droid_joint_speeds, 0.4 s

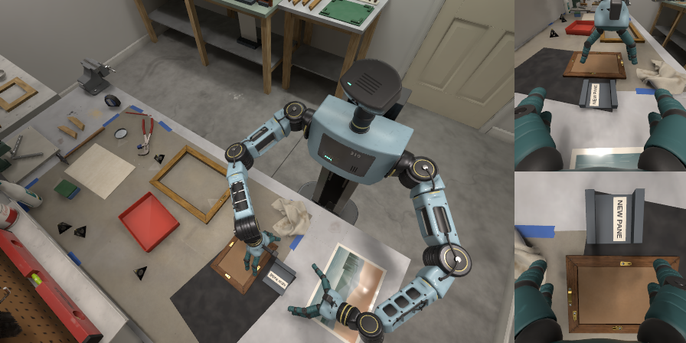R joints 75 26 -68 79 82 -90 50, 546 -74 66, 1 24 -97, 100 -2 1, 112, tips 19 -77 124, 19 77 125, -19 77 124, -19 -77 125. L joints 77 44 -83 70 143 -66 8, 571 110 111, 0 -88 -47, -100 0 0, 112, tips 19 78 124, 19 -78 124, -19 -78 124, -19 78 124. Torso joints 658. Base. Camera 702 73 1047, -38 -33 -86, -57 82 -6

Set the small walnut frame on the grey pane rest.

[-0.30, 0.51, 0.37, -0.18, 0.47, 0.15, -0.74, 0.00, 0.000, 0.000, 0.000, 0.000, 0.000, 0.000, 0.000, 0.000, 0.000, 0.000, 0.000, 0.000, 0.27, -0.65, -0.34, -0.15, -0.54, 0.20, 0.60, 0.00, 0.000, 0.000, 0.000, 0.000, 0.000, 0.000, 0.000, 0.000, 0.000, 0.000, 0.000, 0.000, 0.001, 0.000, 0.000, 0.000]
